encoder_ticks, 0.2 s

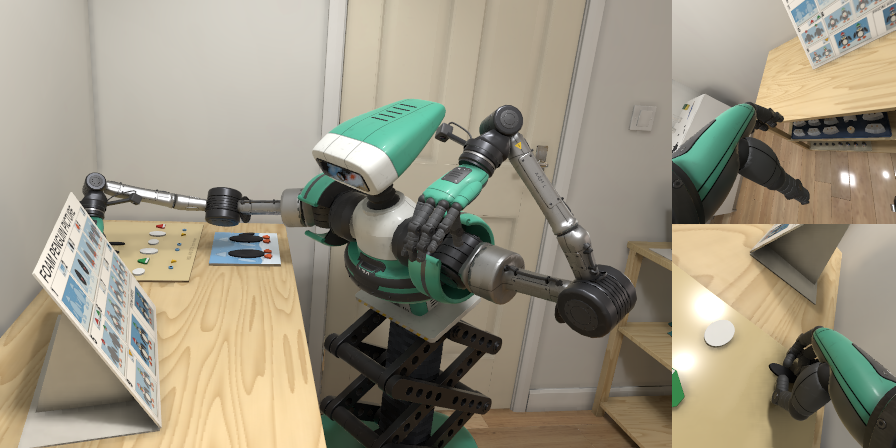R joints 97 52 -46 44 96 -93 -72, 657 -444 4, 0 1 -100, 46 89 1, 4, tips 17 33 106, 18 61 107, 7 44 68, -10 40 61, -22 40 55. L joints 158 90 -65 125 110 -115 40, 339 330 273, 1 0 -100, -100 1 -1, 96, tips 15 12 123, 21 -106 124, 4 -106 125, -13 -107 122, -28 -104 102. Torso joints 66. Base. Camera 1012 891 561, -61 -74 -29, -78 62 7
3155,2636,1524,2552,3146,986,1231,4,17,33,106,18,61,107,7,44,68,-10,40,61,-22,40,55,3849,3067,1303,3471,3300,734,2503,96,15,12,123,21,-106,124,4,-106,125,-13,-107,122,-28,-104,102,66,0,0,2048

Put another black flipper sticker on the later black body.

3158,2637,1525,2552,3145,982,1234,1,18,36,105,18,59,107,7,44,67,-10,41,60,-21,40,55,3849,3067,1303,3471,3300,734,2503,96,15,12,123,21,-106,124,4,-106,125,-13,-107,122,-28,-104,102,66,0,0,2048
